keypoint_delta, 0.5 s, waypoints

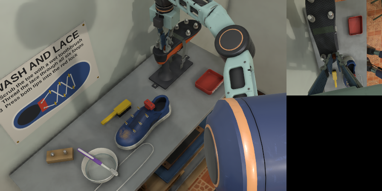R 21 911 944, 0 100 0, 81 1 -59, 14. Base. Camera 1132, -6 79 61, 100 7 0

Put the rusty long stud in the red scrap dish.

R501498501507499472491499524 B500500500
